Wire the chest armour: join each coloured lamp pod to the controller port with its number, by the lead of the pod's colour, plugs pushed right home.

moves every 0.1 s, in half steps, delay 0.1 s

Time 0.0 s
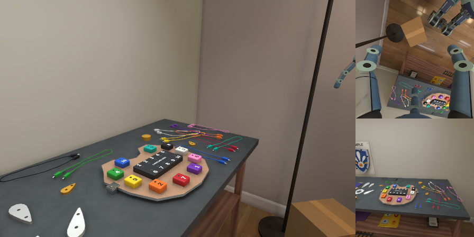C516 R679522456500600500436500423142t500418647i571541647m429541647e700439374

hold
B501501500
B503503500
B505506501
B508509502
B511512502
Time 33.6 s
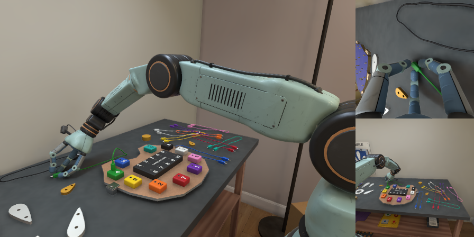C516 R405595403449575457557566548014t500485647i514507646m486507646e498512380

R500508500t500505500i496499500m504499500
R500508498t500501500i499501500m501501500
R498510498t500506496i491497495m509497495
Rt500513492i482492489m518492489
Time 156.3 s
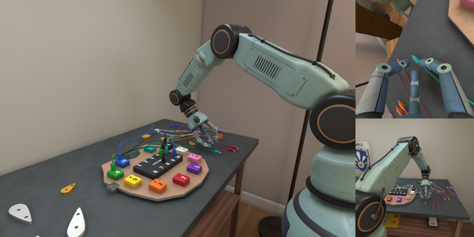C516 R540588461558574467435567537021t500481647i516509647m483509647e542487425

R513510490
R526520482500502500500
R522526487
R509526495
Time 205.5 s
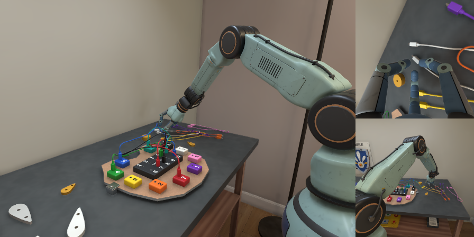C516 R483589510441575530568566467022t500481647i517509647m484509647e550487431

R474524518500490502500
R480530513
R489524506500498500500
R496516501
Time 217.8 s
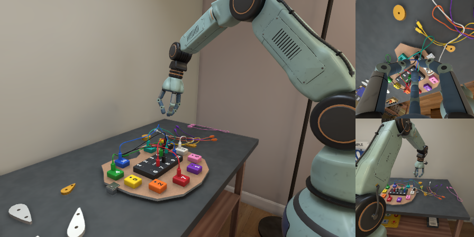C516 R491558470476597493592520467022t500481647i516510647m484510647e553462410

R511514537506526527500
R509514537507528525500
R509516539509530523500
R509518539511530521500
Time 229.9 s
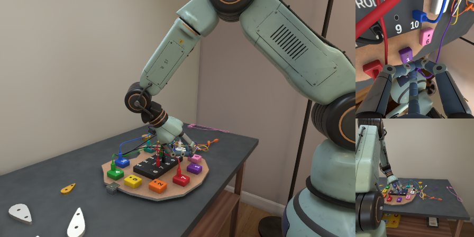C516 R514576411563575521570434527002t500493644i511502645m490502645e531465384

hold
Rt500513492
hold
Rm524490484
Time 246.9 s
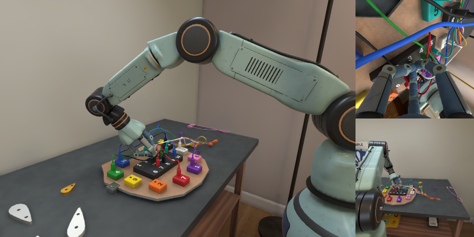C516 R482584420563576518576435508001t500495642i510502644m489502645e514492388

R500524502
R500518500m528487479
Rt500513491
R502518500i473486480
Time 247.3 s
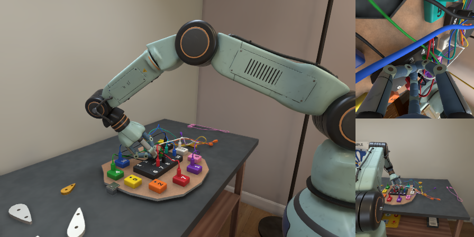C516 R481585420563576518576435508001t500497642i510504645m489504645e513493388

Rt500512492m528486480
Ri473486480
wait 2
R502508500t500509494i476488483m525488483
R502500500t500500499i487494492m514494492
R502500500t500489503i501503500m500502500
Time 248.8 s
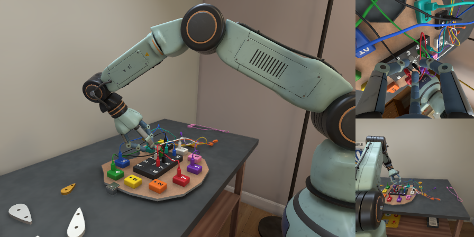C516 R477572419554581521582443508025t500479647i517510647m482512647e517485386

R485434506516496528500
R494444519518496530500
R502452530518498532500
R512468545518502532500
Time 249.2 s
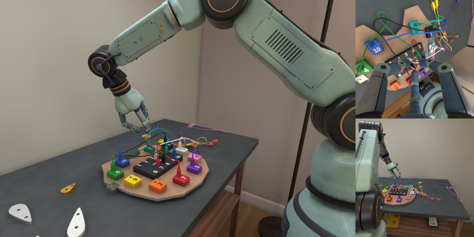C516 R473559422535588533592461505022t500481646i516510646m484510647e527470383

R520484558520504532500
R522492562518504532500
R524494561514504532500
R524496561513504533500
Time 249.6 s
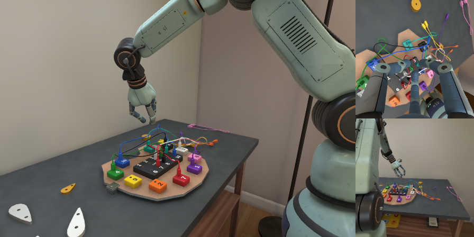C516 R477555435515588545599484498022t500481646i516510646m484510647e539458383

R524498561513504533500
R524500561511504535500
R524500559507504535500
R524504561503504538500
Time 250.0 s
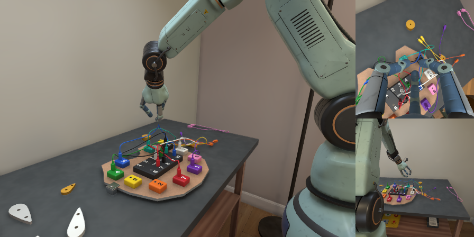C516 R482555448494586551599510495022t500481646i516510646m484510647e549452385

R525510563501504536500
R523520564497504535500
R525530565493506535500
R529540563490506534500
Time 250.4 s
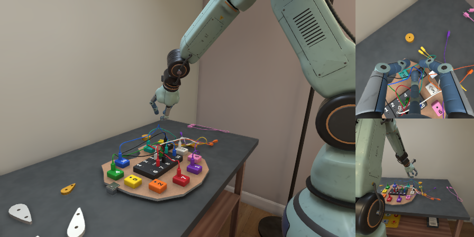C516 R487559463471581550592539490022t500481646i516510646m484510647e555450391

R528548559488506530500
R518544542487502524500
R506534527488500518500
R503530520488500516500
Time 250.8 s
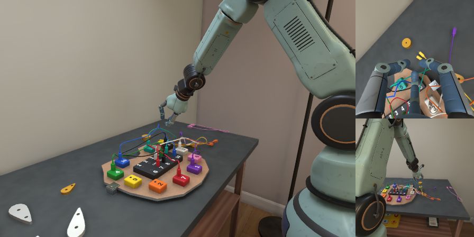C516 R491569472457579544583554483022t500481646i516510646m484510647e555455400

R503532520486500518500
R506550529483500521500
R507566537479500523500
R503564534479498521500
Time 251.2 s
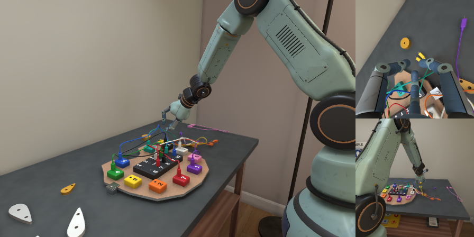C516 R491577477448578535575561477022t500481646i516510646m484510647e554459407

R497554523484498516500
R492540513491498509500
R491524507496498503500
R494512503
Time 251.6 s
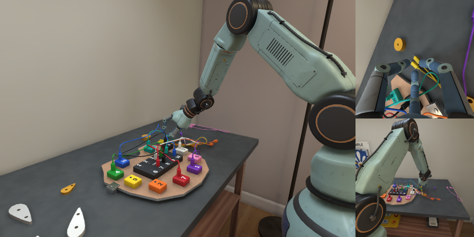C516 R490588481440575526569566471022t500481646i516510646m484510647e552470418

R498504500
hold
hold
hold
R513510504500498502500
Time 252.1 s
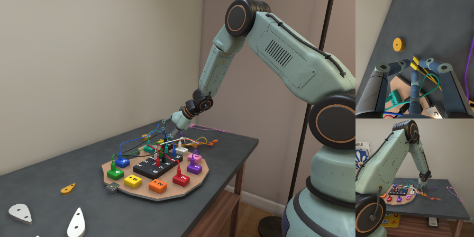C516 R489589481440575526570566471022t500481646i516510646m484510647e551471419

R521522507503496504500
R515528508502496502500
R501524504500498500500
R482514502
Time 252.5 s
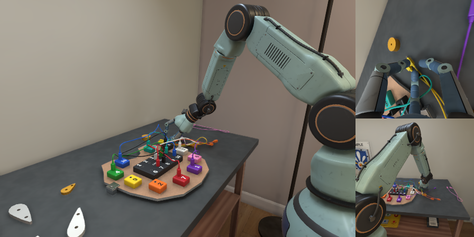C516 R492594483438574525569567473022t500481646i516510646m484510647e551475423

R472506504
R466502505
R467500507
R482502504m499500500
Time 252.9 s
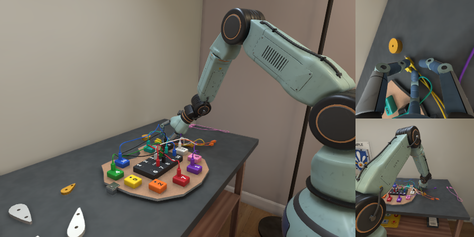C516 R486594483438574525569567473022t500481646i516510646m484509646e549477423

R500504500
hold
hold
hold
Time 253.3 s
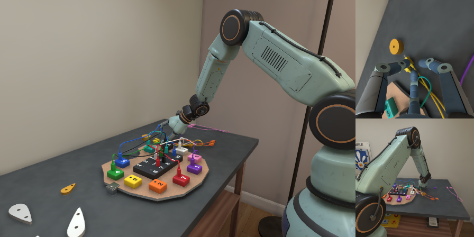C516 R486595484438574525569567473021t500481646i516509646m483508646e548477423

R502502500504500514500m500502501
R505502503510500527500m500503501
R510502511512500527500
R513504520511500523500
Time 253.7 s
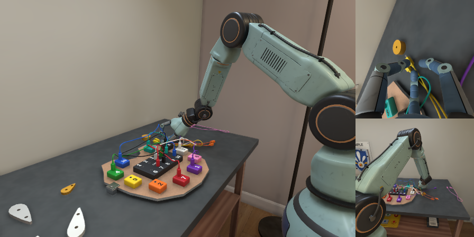C516 R486594484428564528559577477022t500481646i516509646m482508647e549480426

R516506528506500513500m501503500
R518504532
R514502526500500498500m505505499
R504500516499500492500m507505499
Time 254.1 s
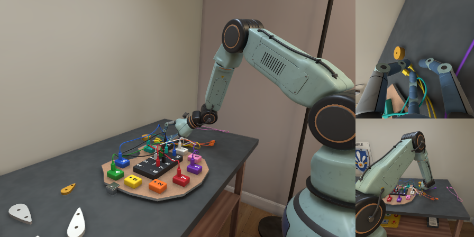C516 R489595489425559529555581478025t500481646i516509646m477508648e551482429

R490492503496500482500m509505499
R483486494491500475500m510504498
R485486496493500479500
R492490499496500486500m502499499
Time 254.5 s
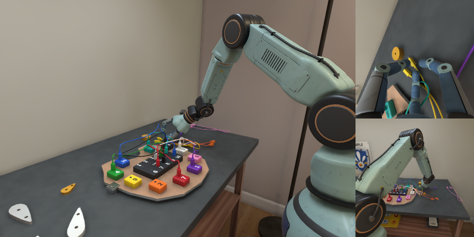C516 R487593489433570526565572474022t500481646i516509646m486513646e551479426

Rm498497500
R498498500500500498500m497497501
hold
hold
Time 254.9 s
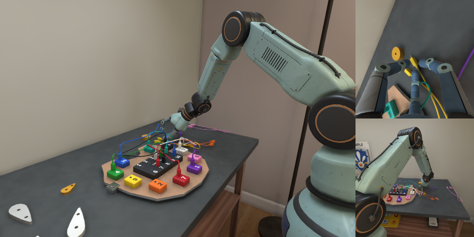C516 R487592489436573525568569473021t500481646i516509646m485510646e550478425

R482498502499508494500
R468500504497514490500
R472508504497510492500
R488520504
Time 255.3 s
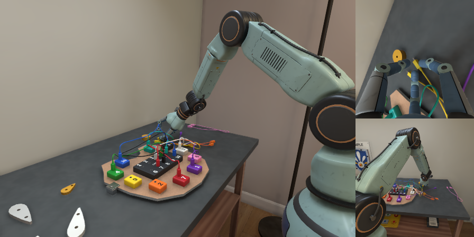C516 R483592490441576528569565468022t500481646i516509646m484510647e548478423

R496516503
R498508500m499500500
hold
R500502500
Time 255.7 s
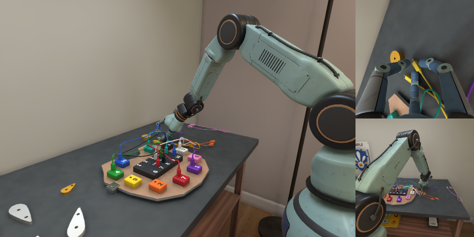C516 R482595490442576528569565468021t500481646i516509646m484509646e546480424

hold
Rm498501500
hold
hold
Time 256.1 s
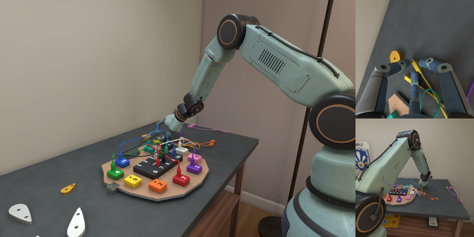C516 R482595490442576528569565468021t500481646i516509646m484509646e546480424

Rm499501501
R500504500t500504501i496498501m503499501
R500506500t500504500i496498500
R498508500t500505500i496498500m504499500
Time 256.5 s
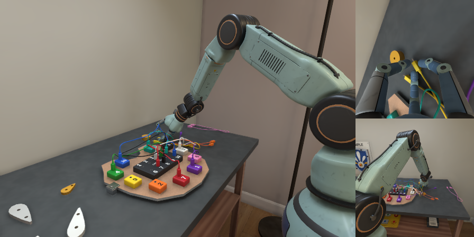C516 R482595490442576528569565468018t500483647i515507647m485508646e546480424

R498510500t500506500i495499500m505499500
R498510502i500502500m500502500
R498510502t500503498i495500498m505500498
R498510502t500509494i486495492m514495492
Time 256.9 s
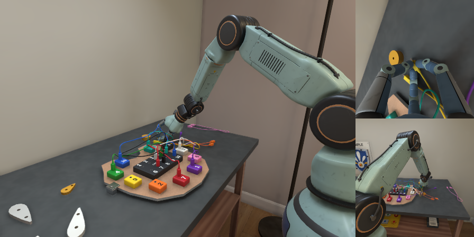C516 R482596490441576528569565468009t500488647i512504645m487504645e546481424

Rt500515490i478491486m522491487
R500500500t500523485i470487477m530487478
R500488500t500525481i467485471m533485472
R503470504i466485470m533486472
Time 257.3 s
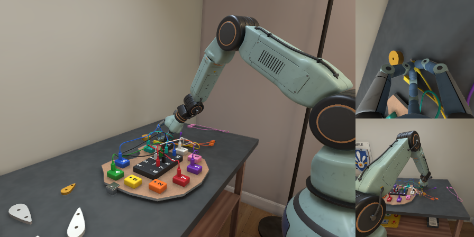C516 R482595490441576528569565468003t500493643i511502644m490502644e546481424

R505450509t500521485i465485470
R508450511i464485469
R508460511i464485468m533485472
R505474507t500521485m533485471
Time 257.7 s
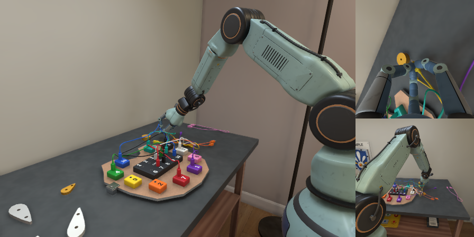C516 R483587492442576528569565468002t500494643i511501644m490502643e549476422

Ri463486467m533486471
R500498500
hold
hold
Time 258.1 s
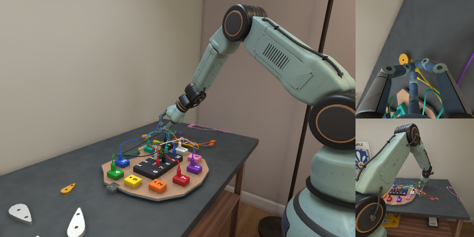C516 R483584492442576528569565468002t500494643i511501644m490502643e550475422

Rt500520486
hold
Ri463487467
hold
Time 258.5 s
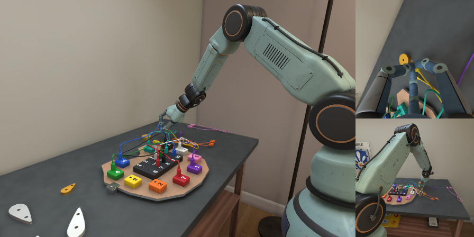C516 R483584493441576528569565468002t500494643i511501644m490502643e550475422

hold
Ri462487466m534487471
hold
hold
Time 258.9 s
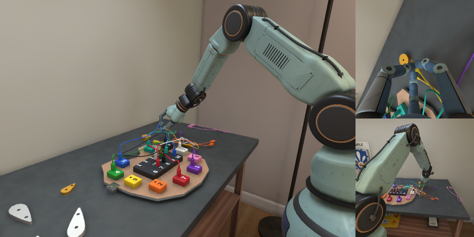C516 R483584492441576528569565468002t500494643i511501644m490502643e550475422

Rt501519487
hold
hold
hold
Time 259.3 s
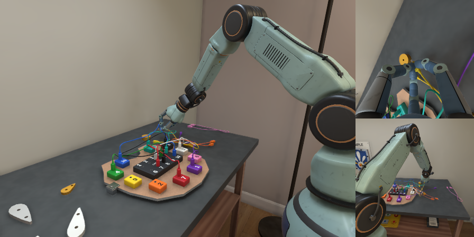C516 R483584492441576528569565468002t500494643i511501644m490502643e550475422

R516488500506494497500t501518488
R532476498513486492500t501518488i462488466
R544468496519480489500t501518488
R550466495523476489500t501518488
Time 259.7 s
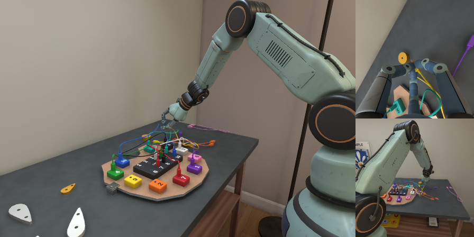C516 R488581492442576529573564477002t500494643i511501644m490502643e552472420

R550468493524474487500t501517488i461488465
R547470490524474487500t501517489
R542472484522474487500t501517489i462488466
R540476480522472487500t501517489
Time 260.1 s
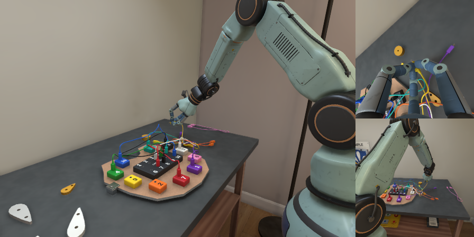C516 R499573490443576532581558506002t500493643i511502644m490502643e559462415

R535478477520472487500t501517489
R533480475520472485500t501516489
R533484473520472485500t501516490i462489467m534488472
R531484474520472487500t501516490
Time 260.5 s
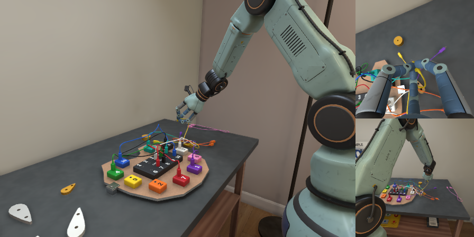C516 R507569484445577532583546532002t500493643i511502644m490502643e563456410

R528484472520470487500t501515490
R528486472520470487500t501515490i463490468
R526488470520472487500t501515490m533488472
R526488470520472487500t501514491
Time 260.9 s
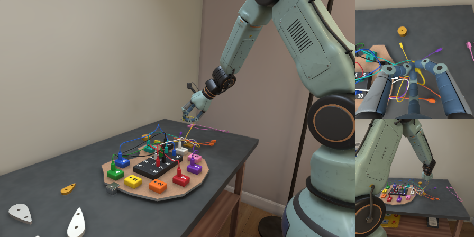C516 R512566479445577531577534554002t500493643i511502644m490502643e565453406

R524488470520470487500t501514491m533488473
R522490471520470487500t501514491
R520490469518470487500t501514491
R518490467518470487500t501514491
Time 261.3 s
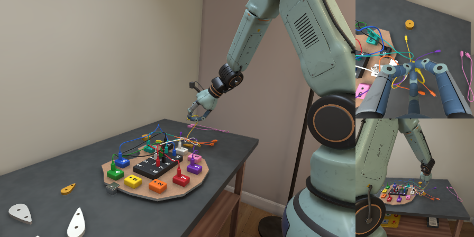C516 R518563472445578531563515576002t500493643i511502644m490502643e569448399

R516490468519470489500t501514492
R516492468521470489500t501513492
R514494468521470489500t501513492
R512494466519470489500t501513492i463491469m532489474
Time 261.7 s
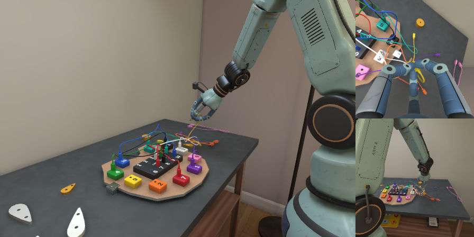C516 R521561465444577530548500588002t500493644i511502644m490502643e571446394

R510494466519470489500t501513492
R506494467519470489500t501513492
R503496465519468489500t501512492m532490474
R503498465517468490500t501512492
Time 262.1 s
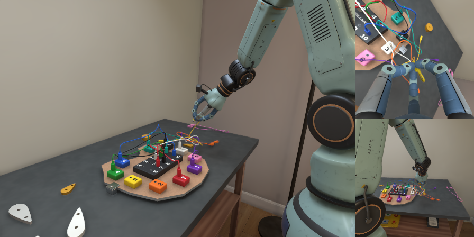C516 R523560458444578528526484595002t500493644i511502644m490502643e573443389

R501498466517468492500t501512493
R499498466519468491500t501512492m533489473
R497498466519468491500t501512493i462490468
R495500464517468492500t501512493
